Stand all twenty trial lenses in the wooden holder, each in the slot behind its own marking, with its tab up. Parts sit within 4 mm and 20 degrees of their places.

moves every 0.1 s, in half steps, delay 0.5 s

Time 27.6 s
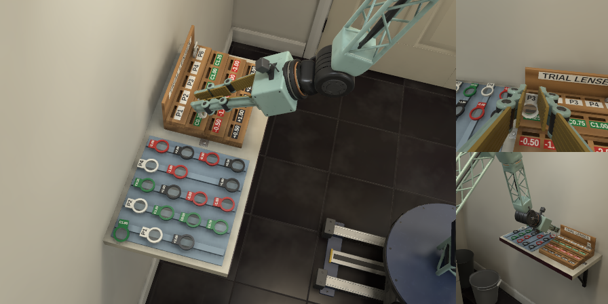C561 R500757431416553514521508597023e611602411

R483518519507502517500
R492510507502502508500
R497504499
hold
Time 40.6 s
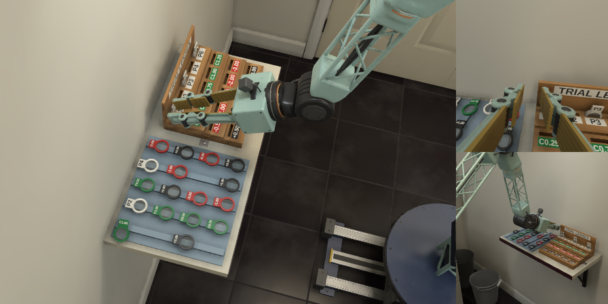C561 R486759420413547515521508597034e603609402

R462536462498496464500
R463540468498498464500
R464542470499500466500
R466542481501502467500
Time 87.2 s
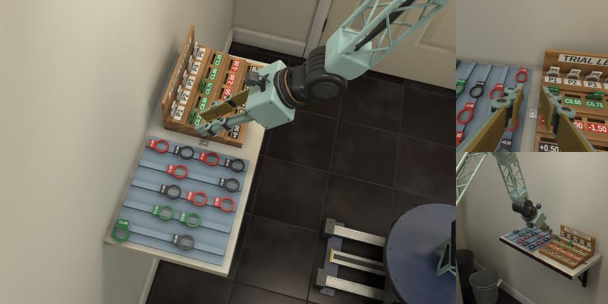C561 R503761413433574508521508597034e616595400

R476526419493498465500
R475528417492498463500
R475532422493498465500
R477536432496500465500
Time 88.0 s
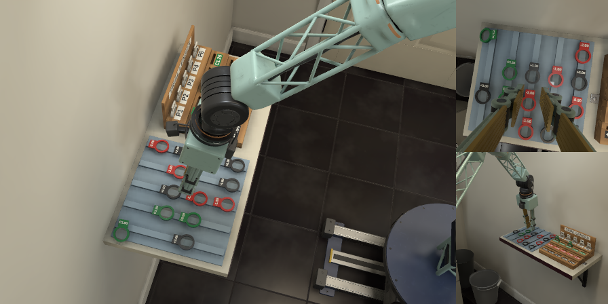C561 R493768376485599499524505597034e600612381

R498508501
R502502503498500501500
hold
hold
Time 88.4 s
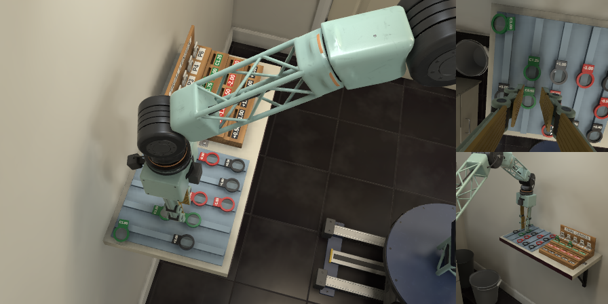C561 R489775364509600498525500597034e585635374

hold
hold
R498512501
R498522501
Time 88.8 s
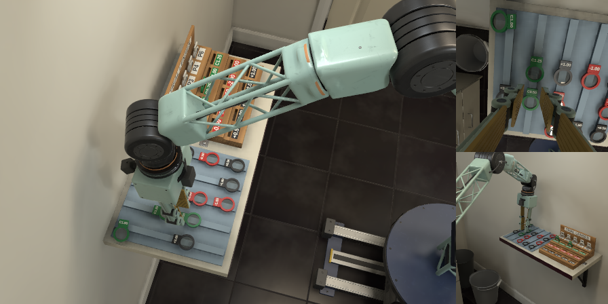C561 R488776363513599496525500597034e582641374

R498526501
R500520500
R500514500
R500510500
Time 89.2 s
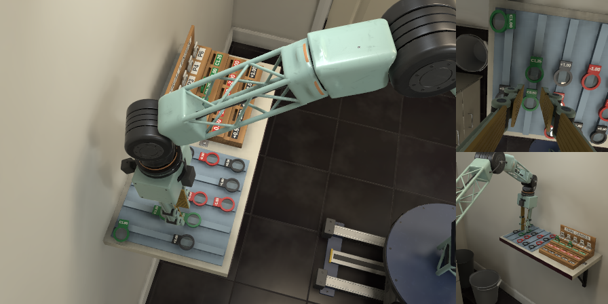C561 R488777363513599496525500597034e582641375

hold
hold
R500500500500500500479
hold
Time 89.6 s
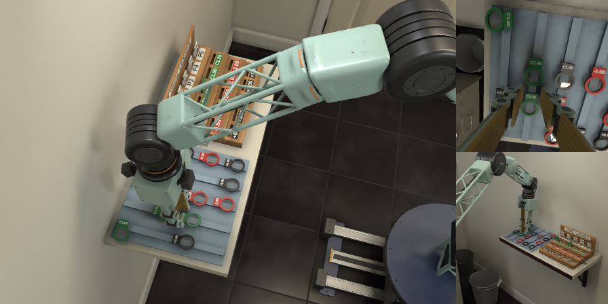C561 R488781363513599496525500597034e581643375

hold
hold
hold
hold
hold
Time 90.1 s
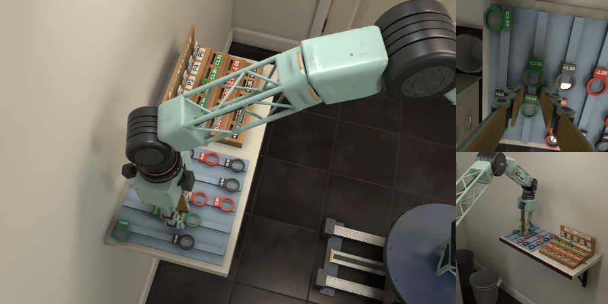C561 R488783363513599496525500597034e581644375

hold
hold
hold
R502498499
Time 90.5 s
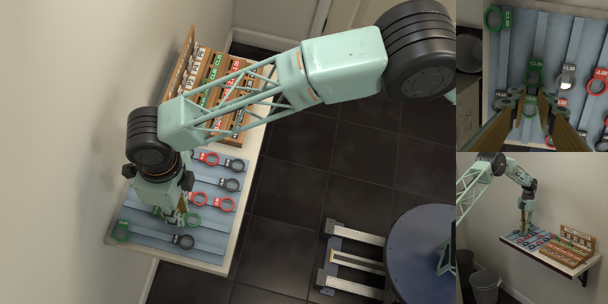C561 R488783363513599496525500597023e581644375

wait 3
R505482501501498509500
R514464504500496521500
R521446513500496528500
R523446524499498531500
R528446537500500532500
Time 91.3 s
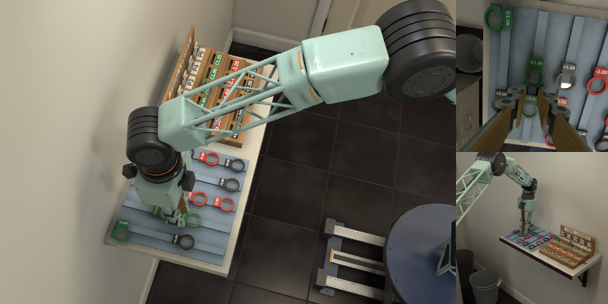C561 R488783363513599496525500597023e581644375

R529444550501500534500
R529450562502500536500
R529460569504502535500
R526468573506504534500
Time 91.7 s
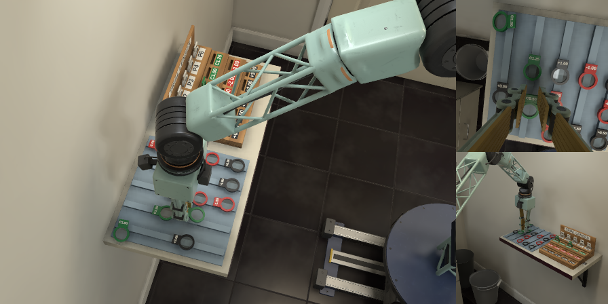C561 R491775365497600496522504597023e589628375

R523474575507504535500
R522478577507504535500
R520484578508504534500
R518488582508504534500
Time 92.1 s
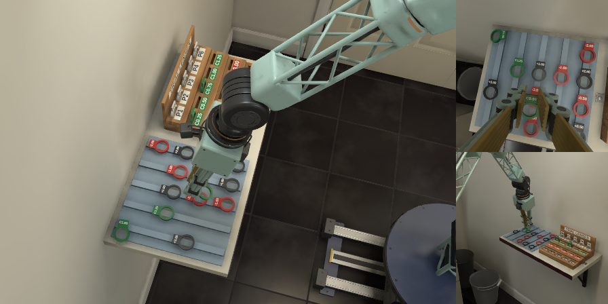C561 R497764377470595497521510597023e606604381

R516494590509506536500
R511496582511506535500
R511500582514506536500
R507504584516506535500
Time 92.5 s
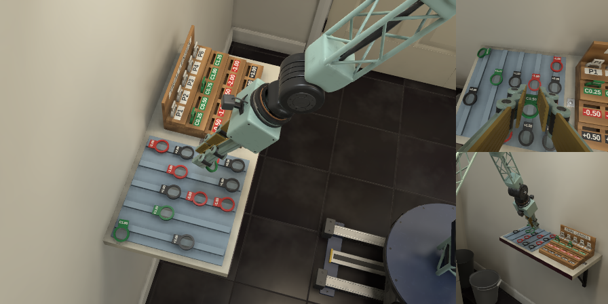C561 R503758392445584502521512597023e617593389

R502508582515508538500
R497512583515510538500
R492518581517508537500
R486522571517508537500
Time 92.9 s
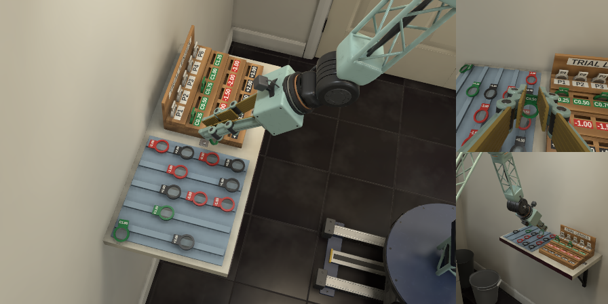C561 R506756411426566508520510597023e618592398

R479528559516506539500
R476528542516504535500
R476526526512504528500
R483520510507502519500
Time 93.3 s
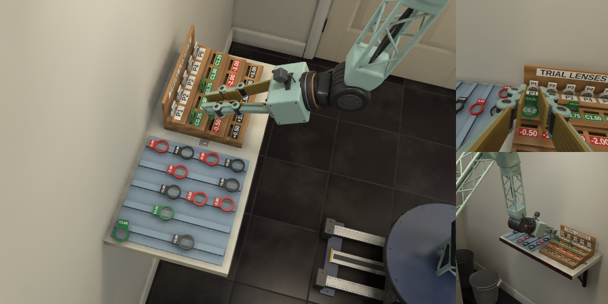C561 R507758429412544518522506597023e609603408

R489512502
hold
hold
R498502501
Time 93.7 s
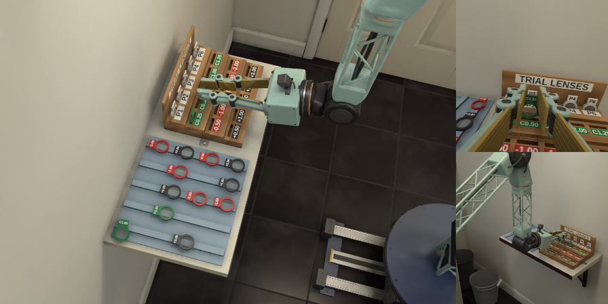C561 R503762441405520524524501597023e594625418

hold
hold
R498502501
hold
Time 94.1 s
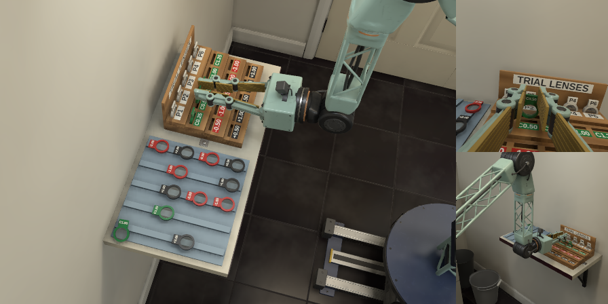C561 R502764442404513525525500597023e589635419

R498500501
hold
hold
R499506498
R499512498
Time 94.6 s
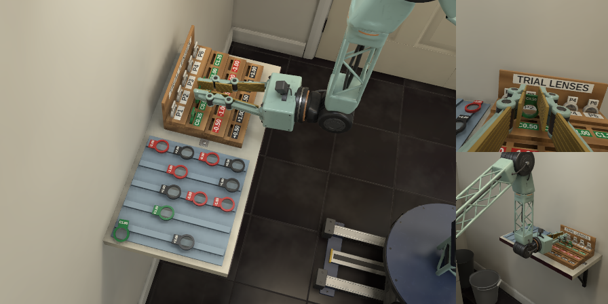C561 R502765442404514525525500597023e589635419

R500518500
R500520500
R500524500
R498530501501500497500
R497520502
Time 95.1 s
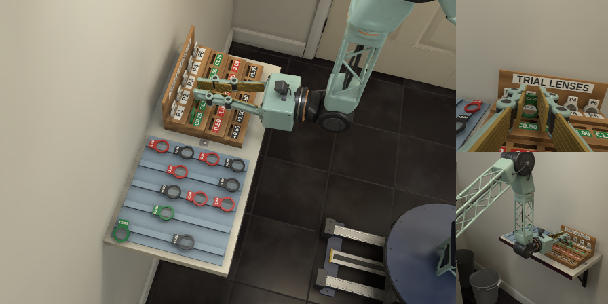C561 R501765442404514525525501597023e589635420

hold
R500502500
hold
hold
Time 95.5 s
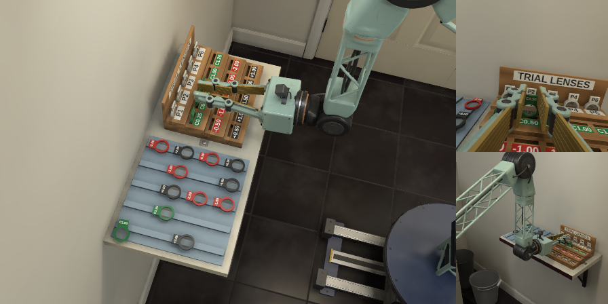C561 R502768442404514525525500597023e587639420

R500502500500500500511
hold
hold
hold
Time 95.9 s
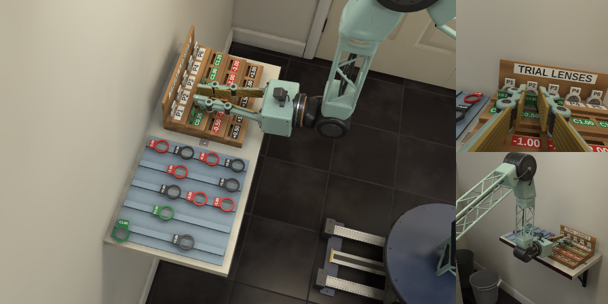C561 R501771442404514525525500597023e586641420

hold
hold
R507494496497500495500
R519484493495500487500
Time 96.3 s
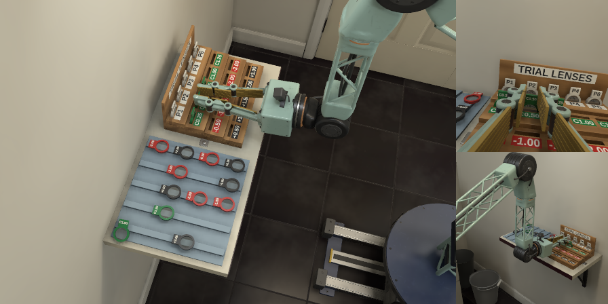C561 R501771442404513525525500597024e585642420

R524470481491500480500
R518464467487498473500
R506462450485496467500
R492470438484496465500
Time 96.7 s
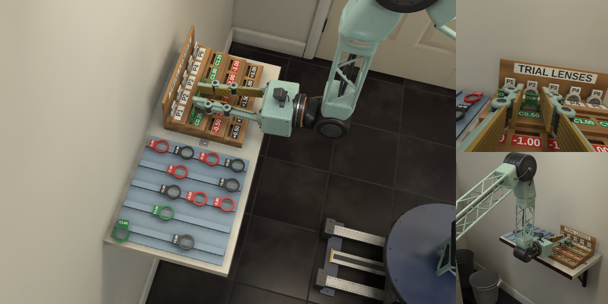C561 R501771442404514525525500597034e585642420

R479480429483494463500
R472488428483494463500
R470490429485494462500
R468498429485494462500
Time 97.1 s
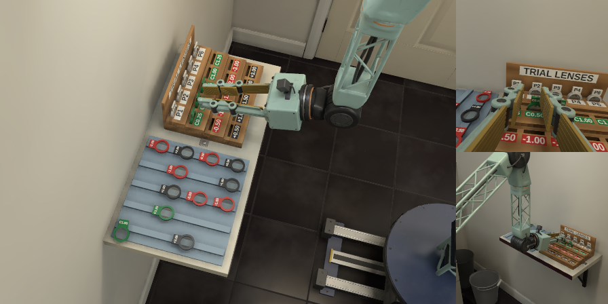C561 R505765437407530522524504597034e593626416

R468500429488496463500
R466502430488496463500
R468506429488496463500
R467510431488496463500
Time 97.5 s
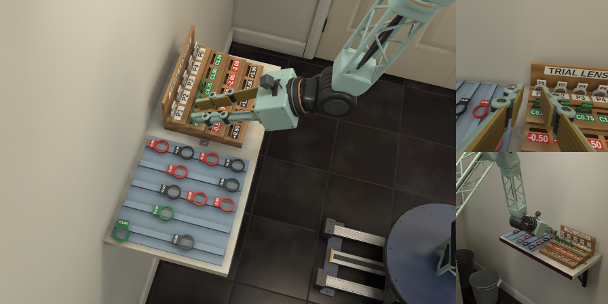C561 R501761422417553515522509597034e606605405

R463514429491496464500
R464516431493496465500
R465518423493498465500
R466522425493498465500
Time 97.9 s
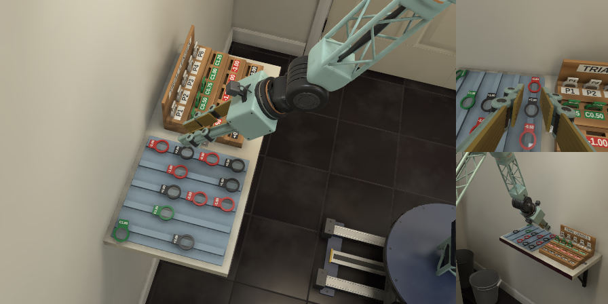C561 R493761406433574507523511597034e612598396

R463524433494498466500
R463530433494498466500
R465532440497500467500
R470534453498502469500
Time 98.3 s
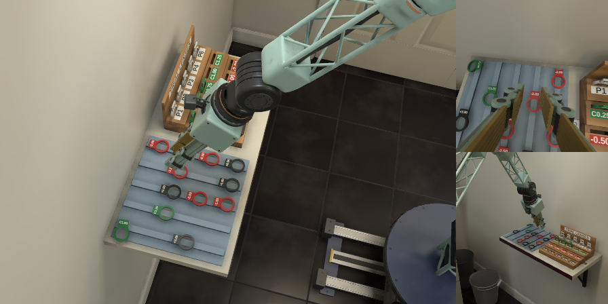C561 R485764391456590501524510597034e607603389

R475532461498502473500
R480532477499502478500
R487530489499502482500
R494520497499502491500
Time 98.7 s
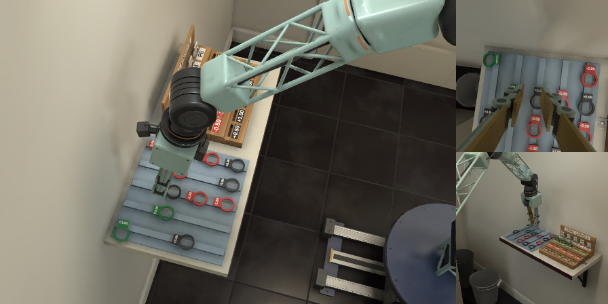C561 R478769376483598498526506596034e594620382

hold
hold
R501502502
hold
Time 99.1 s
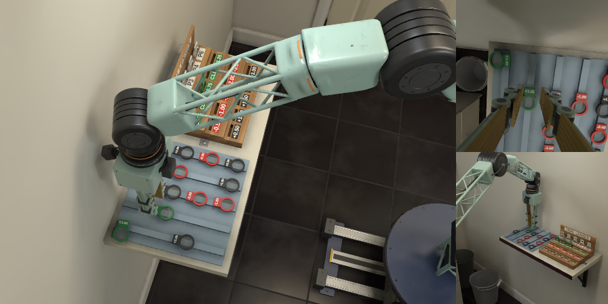C561 R472775368503600499528500596034e581644377

hold
hold
hold
hold
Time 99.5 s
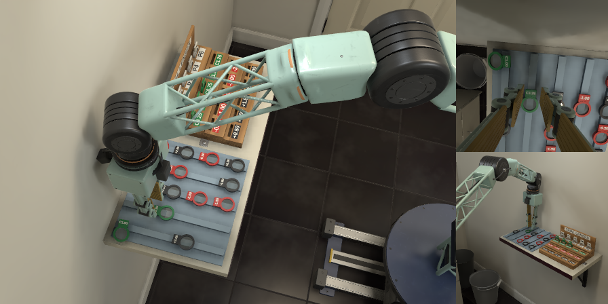C561 R472776368506600498529500596034e578651376

R501512497500498500500
R501522497500496500500
R501528497500494500500
R500520500
R500512500500498500500
R500508500500498500500
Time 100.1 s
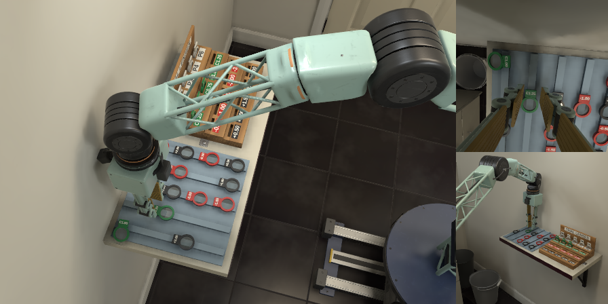C561 R472776368505600498529500596034e578651376

hold
R500502500
R500500500500500500479
hold
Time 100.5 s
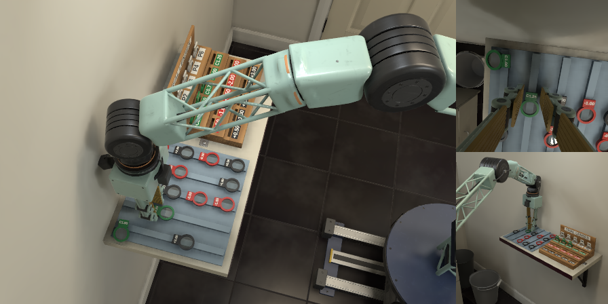C561 R472781367506600498526500597034e577653376

hold
hold
hold
hold
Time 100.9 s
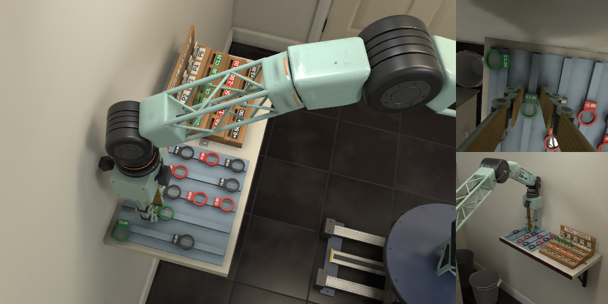C561 R472782367506600499525500597034e577654376

hold
hold
R506482510501498509500
R514462524502496520500
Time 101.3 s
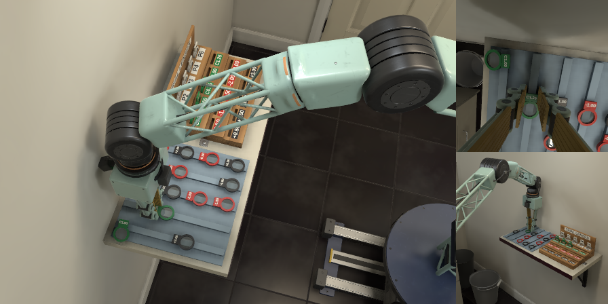C561 R472782367506600499525500597023e577654376

R524452541502496527500
R529458555503496529500
R536464569504496527500
R540462581505498529500
R545468589505498532500
R546472596506498534500
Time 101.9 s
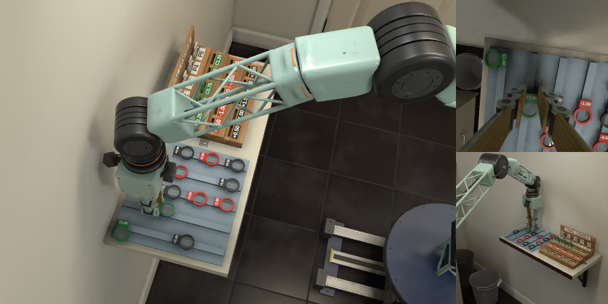C561 R473779370499600499524501597023e581644377

R547474597507498533500
R546478598507498533500
R546480598508500534500
R545484601507502535500
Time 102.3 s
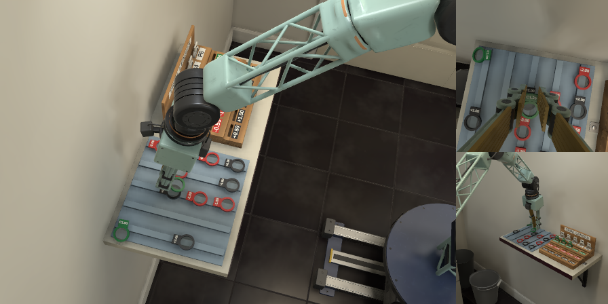C561 R481771384476597501520504598023e596618385

R542486608508500534500
R541490606506502534500
R538490601508504534500
R537492603509506536500
